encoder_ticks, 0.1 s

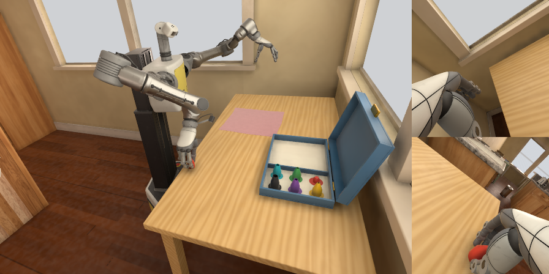R joints 33 123 -56 132 -107 81 -43, 278 -557 26, 0 0 -100, -21 -98 0, 23, tips 15 31 134, 26 68 135, 7 71 136, -11 44 71. L joints 72 67 -39 121 71 -97 64, 626 249 244, 0 0 -100, -100 0 0, 104, tips 9 10 133, 25 -112 135, 6 -113 135, -11 -113 131. Torso joints 599. Base. Camera 511 -1306 601, -18 84 -51, 98 15 -9
2421,3450,1407,3555,826,2973,1558,23,15,31,134,26,68,135,7,71,136,-11,44,71,2864,2809,1605,3427,2851,946,2772,104,9,10,133,25,-112,135,6,-113,135,-11,-113,131,599,0,0,2048

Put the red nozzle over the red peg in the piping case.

2468,3493,1412,3550,875,2987,1503,7,18,59,124,24,55,130,7,57,129,-11,44,68,2864,2810,1605,3427,2852,945,2772,104,9,10,133,25,-112,135,6,-113,135,-11,-113,131,599,0,0,2048
